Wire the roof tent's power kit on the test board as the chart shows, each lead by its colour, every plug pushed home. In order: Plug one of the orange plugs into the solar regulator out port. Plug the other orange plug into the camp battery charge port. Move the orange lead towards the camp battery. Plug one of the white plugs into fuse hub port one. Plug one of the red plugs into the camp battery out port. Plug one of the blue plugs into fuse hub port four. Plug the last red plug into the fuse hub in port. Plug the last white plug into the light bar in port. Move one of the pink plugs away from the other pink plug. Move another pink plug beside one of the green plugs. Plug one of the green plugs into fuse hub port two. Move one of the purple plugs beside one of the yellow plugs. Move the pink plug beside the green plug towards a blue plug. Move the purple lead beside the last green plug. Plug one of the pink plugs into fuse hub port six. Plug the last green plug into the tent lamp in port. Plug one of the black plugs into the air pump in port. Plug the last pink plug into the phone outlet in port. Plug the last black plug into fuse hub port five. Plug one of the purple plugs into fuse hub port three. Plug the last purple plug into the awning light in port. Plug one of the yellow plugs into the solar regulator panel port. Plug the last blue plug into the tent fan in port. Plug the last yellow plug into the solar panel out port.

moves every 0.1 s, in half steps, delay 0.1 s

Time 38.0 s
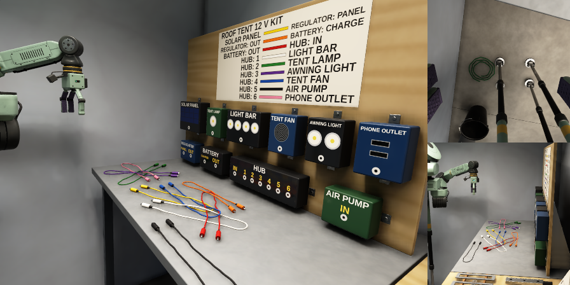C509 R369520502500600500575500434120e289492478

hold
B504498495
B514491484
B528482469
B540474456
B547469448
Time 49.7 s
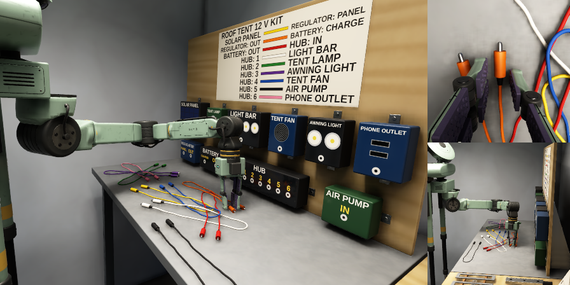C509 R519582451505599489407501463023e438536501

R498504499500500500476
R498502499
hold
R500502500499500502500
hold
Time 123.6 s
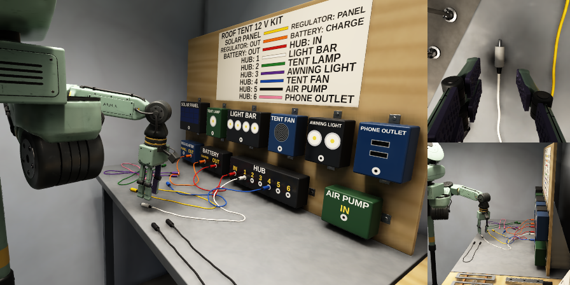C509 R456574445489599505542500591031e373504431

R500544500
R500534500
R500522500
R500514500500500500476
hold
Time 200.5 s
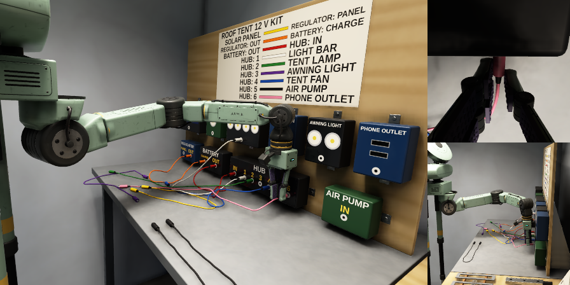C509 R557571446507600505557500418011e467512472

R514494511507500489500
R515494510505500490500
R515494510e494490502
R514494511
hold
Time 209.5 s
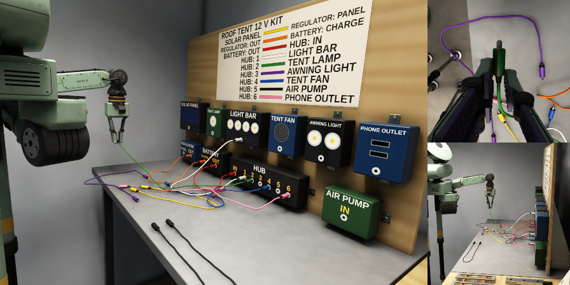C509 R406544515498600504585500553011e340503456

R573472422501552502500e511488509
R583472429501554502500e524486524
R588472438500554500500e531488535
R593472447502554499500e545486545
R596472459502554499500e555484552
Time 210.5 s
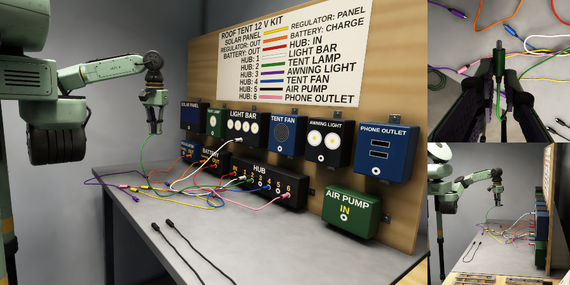C509 R454531497503600508590500457011e367496477

R579508583503548497500e574522547
R575512592505548496500e575524542
R574512595505544496500e575522536
R576512594505540496500e583520532
R579514591503536497500e589516526
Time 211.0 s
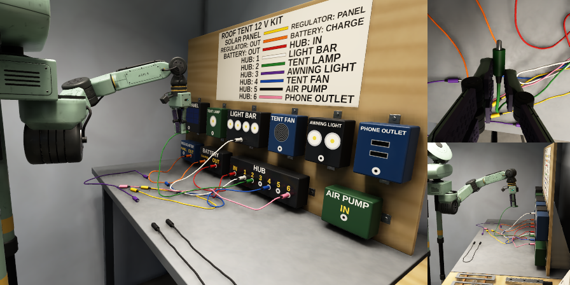C509 R475533519508599506566499424011e389501488

R575514578504522499500e587510518
R563508558504508499500e576502511
R545504539
R528504525
R512502513
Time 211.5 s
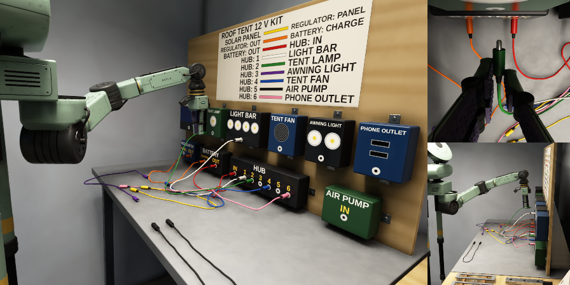C509 R489535532510599506557500418011e406503491

R502500506
hold
hold
hold
hold
R506500507494500508500
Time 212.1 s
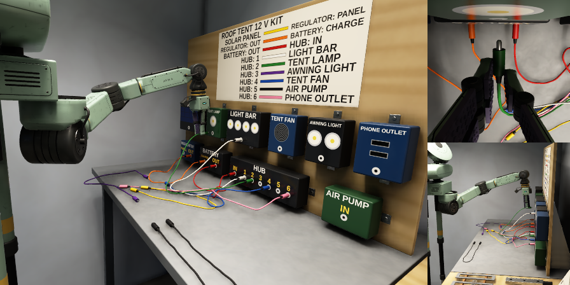C509 R490535533510599507557500418011e407503491

R514500511489500514500
R518502511
R515502510501500502500
R511502509505500496500
R513502509505500494500
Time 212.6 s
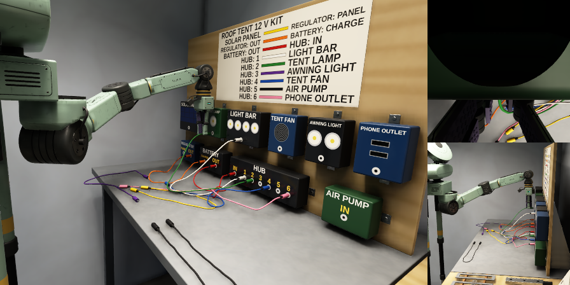C509 R493535536504600503557500418011e416502490

R513502509506500492500
R512498507505500490500
R512496507507500489500
R515494508507500489500
R515494508
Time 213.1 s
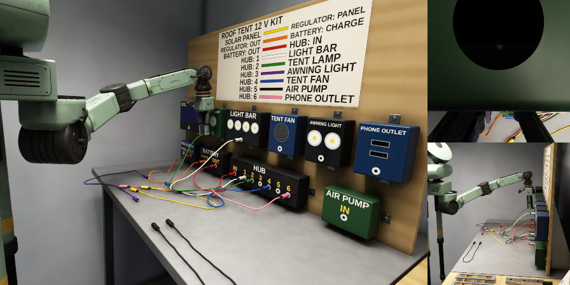C509 R494535537510599507557500418011e414503491

R515494508506500492500
R512496507
hold
hold
hold
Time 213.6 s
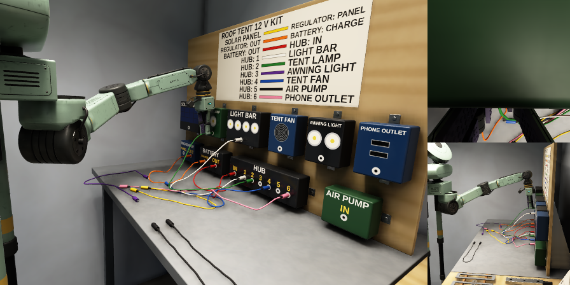C509 R495535537512599508558500418011e414504491

R504500501501500498500
R500500500500500500512
hold
hold
R498500499
R498498499
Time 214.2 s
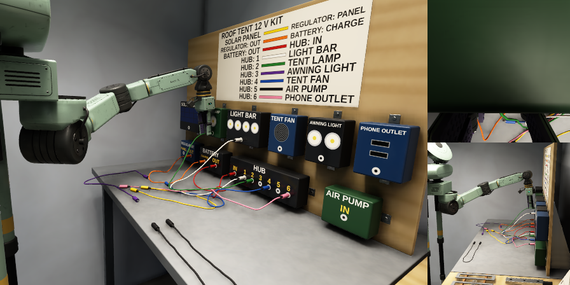C509 R495535537511599508558500418023e413504491

R492488494501500498500e482488497
R481474487503500497530
R453464468501496498500
R428468448499490498500
R416488435498474501500e397492485
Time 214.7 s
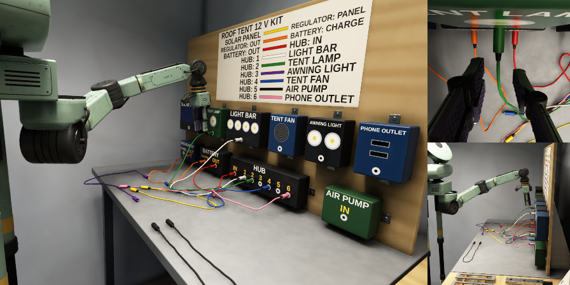C509 R487529531513599510560500420039e402501490

R418508426498458501500e400490480
R428528426496448501500e412494478
R437540427496444501500e425500479
R446548431496444501500e437500479
R450550429496442501500
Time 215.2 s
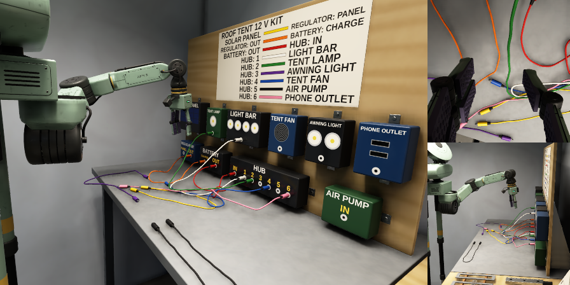C509 R470535515508599514586500449053e382499485

R453550433496440501500
R455550434496440501500
R455550434496442501500e462492476
R455550434496442501500e463488475
R453552433496440501500e463490475
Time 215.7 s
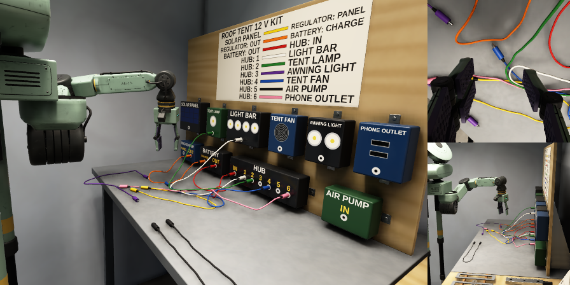C509 R457549495499599515600500504053e368498478

R454554430496442499500e463494475
R452556429498446499500
R451554427498448499500
R456548436498458501500
R463542444498468501500
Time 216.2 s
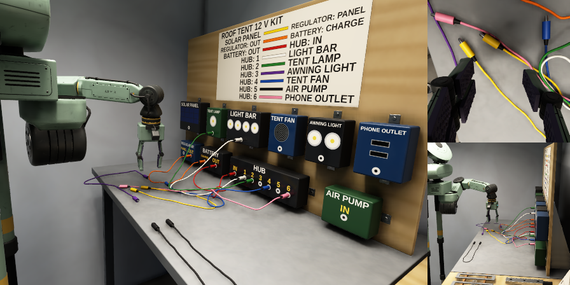C509 R445563477494599512587499549053e358498471

R474530462498482501500
R484520474498492499500
hold
R497502497498500501500
hold
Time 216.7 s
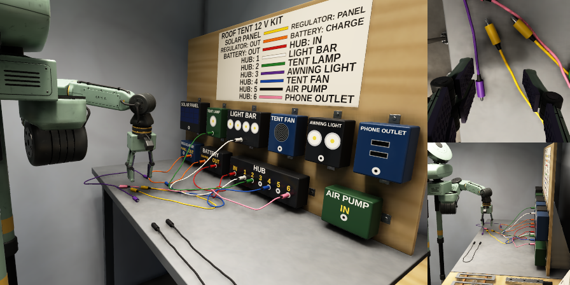C509 R441567472494599511583499556053e355499469

R500500500
B500499500
B499497500
B498492500
B497486500
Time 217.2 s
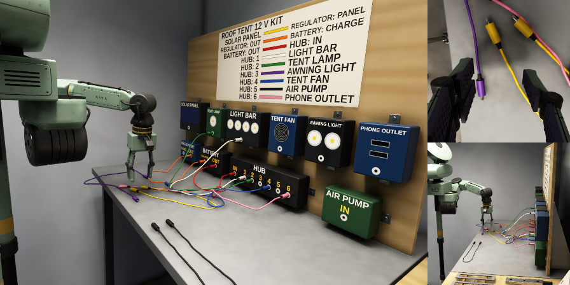C509 R441567471493599510583500556053e355499469

B497480500
B496475500
B494470500
B493466500
B493462500
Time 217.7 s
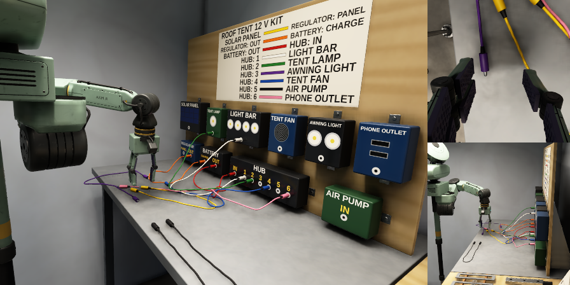C509 R447567458493599510583500556053e361499456

B492459500
B492457500
B491456500
B492456500
B491456500
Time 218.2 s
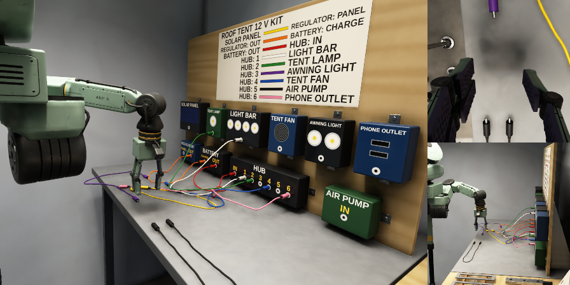C509 R455567440493599510583500556053e369499440

B492457500
B492459500
B493461500
B493466500
B494470500
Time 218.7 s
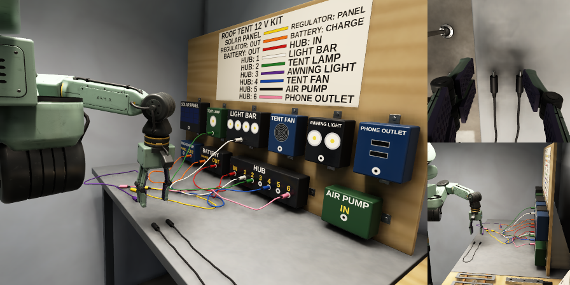C509 R465567420493599510583500556053e378499420

B495474500
B496479500
B497485500
B498491500
hold
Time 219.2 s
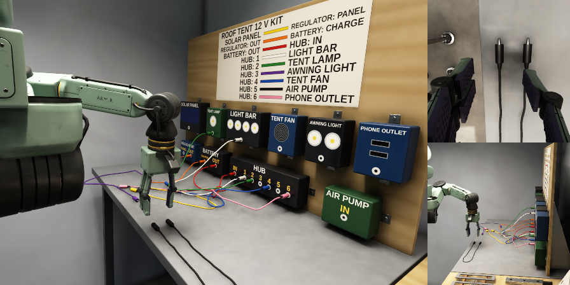C509 R469567409493599510583500556053e384499407

hold
hold
hold
hold
R500508500500500500470
R501520502
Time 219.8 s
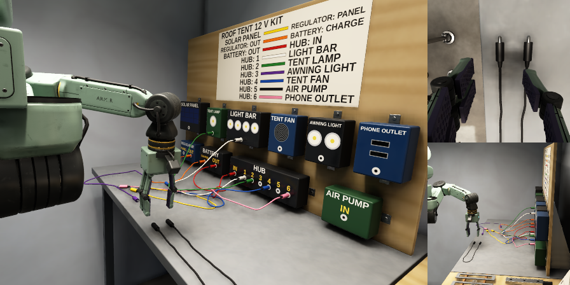C509 R469567409493599510583500556053e384499407

R501534502
R501542502500498500500
R501544502
R501542502
R500536500
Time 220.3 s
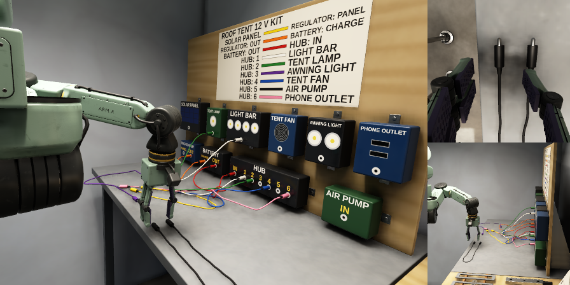C509 R470576410493599510583500557052e384503409

R500528500
R500518500
R500512500500500500471
hold
hold
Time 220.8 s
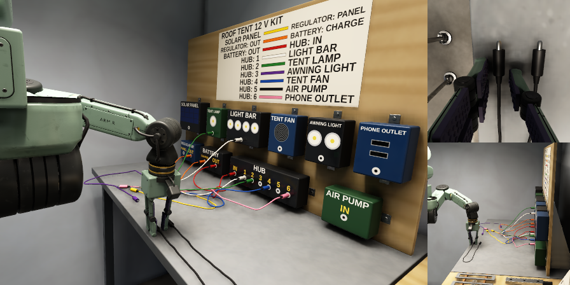C509 R469582410493599510582500557020e385506411

hold
hold
hold
hold
hold
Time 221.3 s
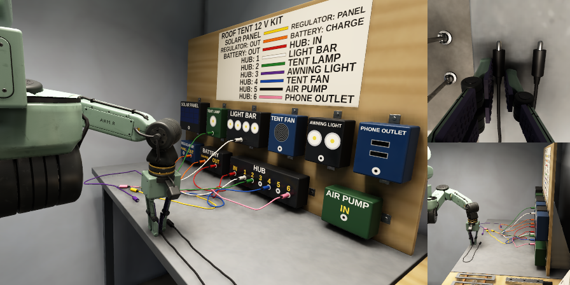C509 R470583410493599510582500557011e385506411

R500486500e498486494
R500464500500502500500
R504430501500510500500
R514406498500520500500
R536396495500532500500
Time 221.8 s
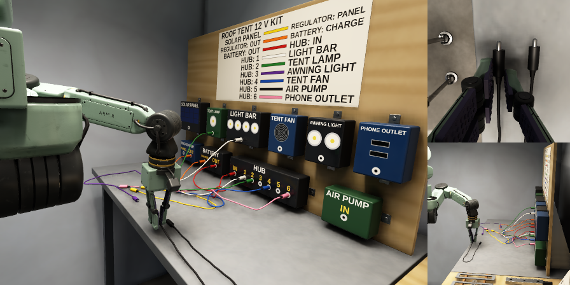C509 R470573410494599510585500553011e385501409

R560402491500538500500e552460520
R584422488498542501500e580462537
R600442485500546500500e604490555
R610466484500548500500e616522568
R614482483500550500500
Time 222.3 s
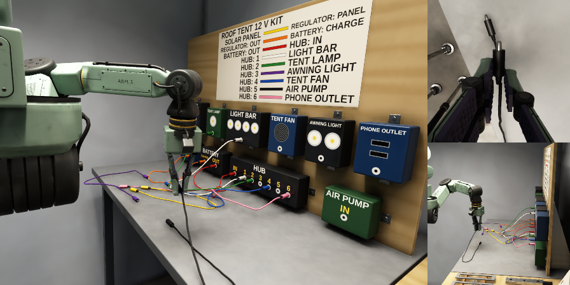C509 R489552407498599512598500519011e405496419

R612498483500548500500
R614508483499550498500
R614518485499552498500
R612522485501550498500
R612524485501550498500e603518509
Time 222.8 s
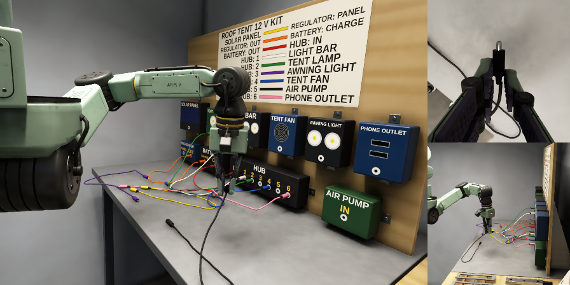C509 R518553403502599511597501475011e435500427

R614524485501550498500e601520503
R614524485499550498500e601522497
R614526485499548498500e600524491
R617528488501546498500e600526485
R617530494501542498500e592530481
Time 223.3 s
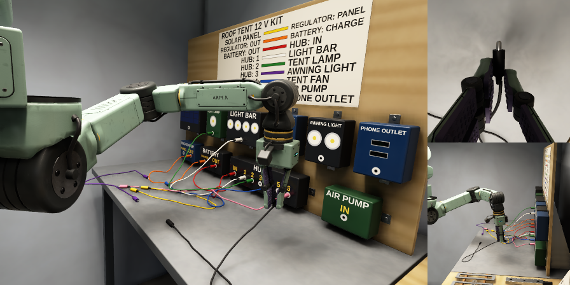C509 R547559399506599509577501436011e462506426

R616532505501538498500e591532475
R613536514501532498500e586534472
R593538526501520498500e567526474
R574536532
R546526528501502496500
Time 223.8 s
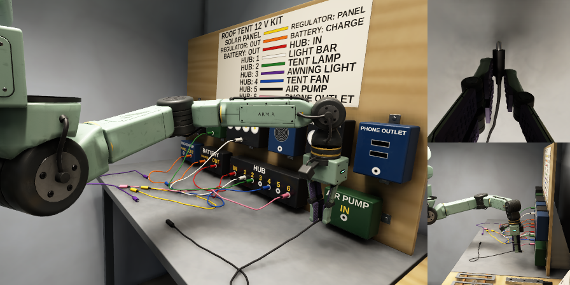C509 R574568402508599507558501418011e482513419

R527516519
R512508511
R506502505500500500500
R501500502
hold
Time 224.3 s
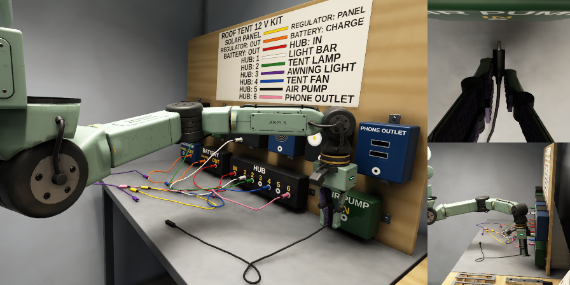C509 R579571405510599507557500418011e485515418

hold
R500500500
hold
R498500501
hold
hold
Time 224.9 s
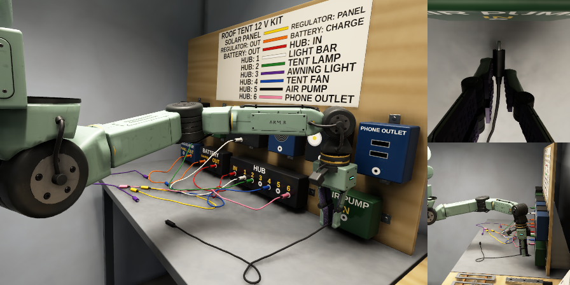C509 R579571405510599507557500418011e485515418

hold
R508500506
R514498511
R516500512
R516500512502500499500
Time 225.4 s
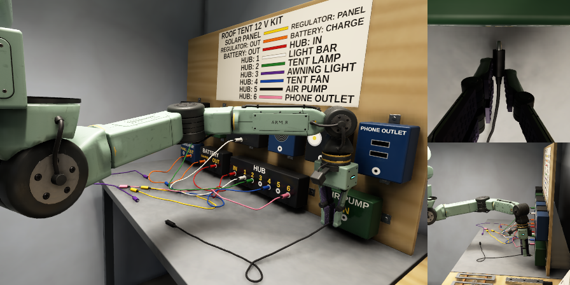C509 R581571407510599506557500418011e486515418

R515500510
R513498509
R511500509501500498500
R513500509
R514500511503500495500
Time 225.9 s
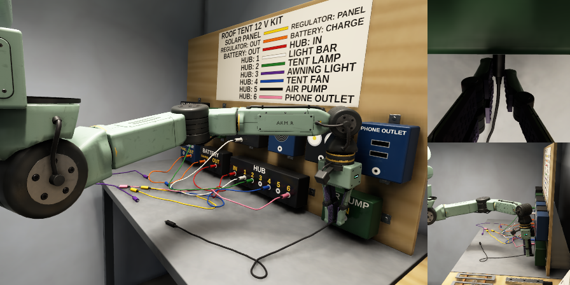C509 R584571409510599507557500418011e488516416

R514500511505500494500
R514500511504500493500
R511498509
R511498507503500495500
hold
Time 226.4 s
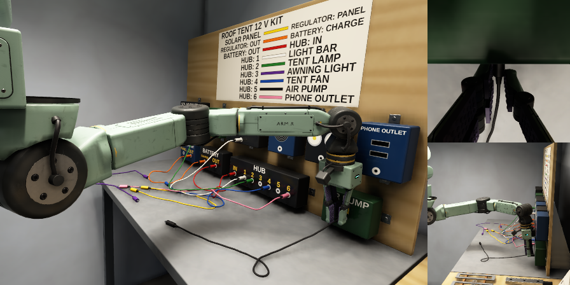C509 R585571409511599508557500418011e489516416

hold
R505500503501500498500e500494500
R500500500500500500512e498494501
Re498496501
R498500499
hold
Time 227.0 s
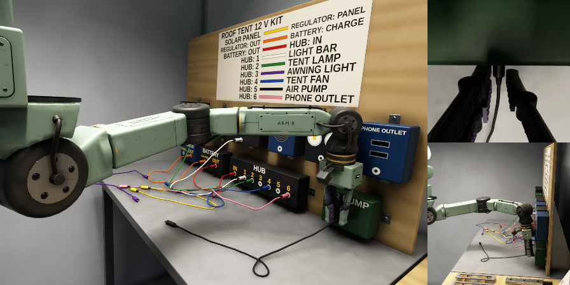C509 R585571409511599508557500418023e489516416

R498496499
R492486494501500498500
R479474485503500495530
R450466467501496498500
R423468450500490500500e443466525
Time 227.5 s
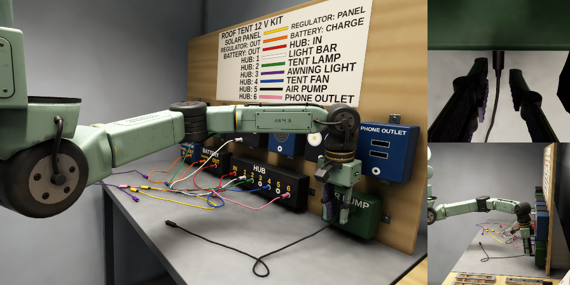C509 R582567407513599509557500418026e484513418

R400474444500478500500
R387486450498466501500
R380496469499458502500e419480528
R378502490497454503500e413478524
R382504516497452503500
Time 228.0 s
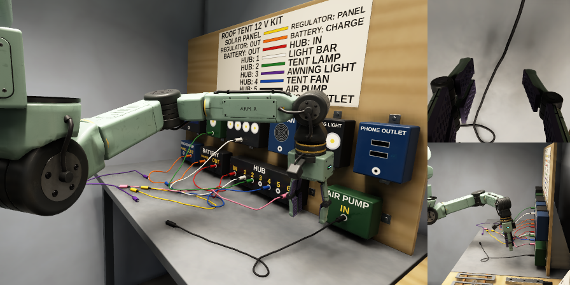C509 R558563396512598513574500432053e468507424

R386506538497450503500
R394506557499450502500
R400508565499448502500e400496509
R405506568499446502500e402492502
R408506569497446503500e407494496
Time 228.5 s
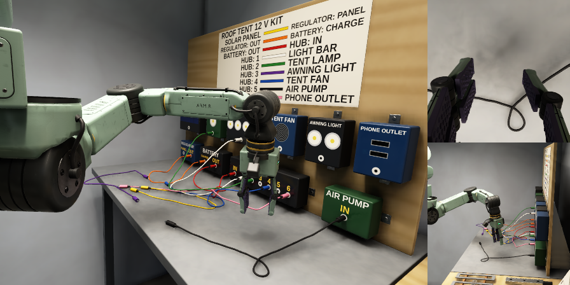C509 R528564408505599515597499474053e437505429

R410506571498446501500e410498491
R412504570498444501500e412496486
R412504570499444502500
R412504568499444502500
R410506571500444500500
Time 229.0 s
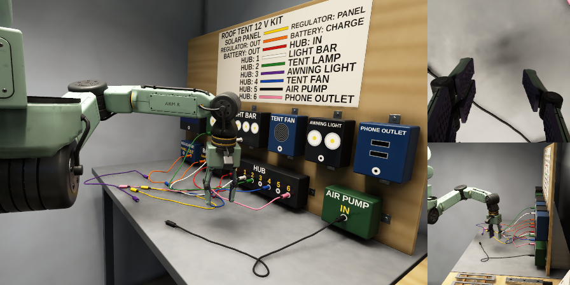C509 R507565424498599514598500518053e419504426

R414506567500446500500e428498476
R414506567500446500500e433494472
R414504567501446502500e442496473
R414504569500446500500e446504474
R410504571500446500500e450502473
